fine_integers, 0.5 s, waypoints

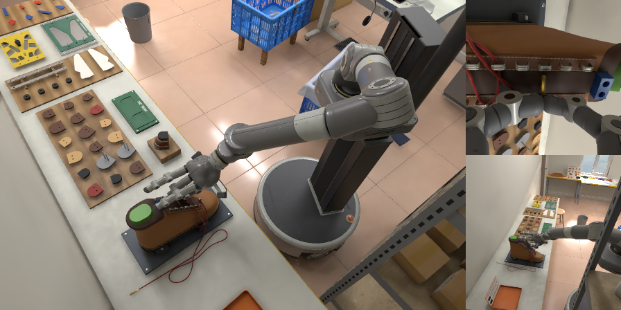R 728 264 176, 75 19 -64, 57 31 76, 0, tips 0 -11 159, 30 106 171, 0 8 161, -30 106 170. Base. Camera 701 771 1128, -16 -55 -82, -98 21 5
72809,26439,17586,13286,20188,8412,0,0,-1118,15860,3034,10575,17085,0,793,16114,-3034,10595,17025,0,0,0

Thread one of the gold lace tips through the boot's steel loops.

72676,27779,17272,13477,20423,7818,0,0,-867,15760,3034,10543,17104,0,222,15825,-3034,10562,17045,10,0,-8
